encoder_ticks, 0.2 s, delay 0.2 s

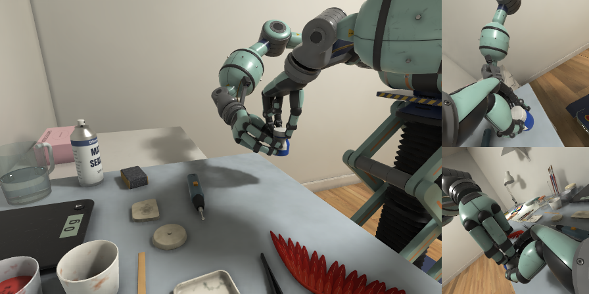R joints 102 22 -139 72 30 54 133, 555 -6 97, -64 65 -41, 72 70 0, 34, tips 15 20 125, 23 69 125, 6 70 124, -10 43 56. L joints 94 28 -91 87 113 -57 -32, 548 -3 132, -3 -2 -100, -8 100 -2, 27, tips 15 -24 124, 24 -65 125, 6 -66 125, -10 -43 55. Torso joints 255. Camera 867 455 283, -33 -88 -34, -94 35 1
3203,2298,471,2862,2393,2664,3559,34,15,20,125,23,69,125,6,70,124,-10,43,56,3118,2362,1010,3038,3334,1394,1689,27,15,-24,124,24,-65,125,6,-66,125,-10,-43,55,255

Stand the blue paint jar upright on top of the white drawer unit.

3197,2296,471,2857,2392,2666,3558,19,18,49,116,22,55,122,5,57,121,-10,43,56,3074,2302,1065,2914,3419,1239,1420,11,17,-52,115,22,-50,119,6,-53,120,-10,-43,56,258
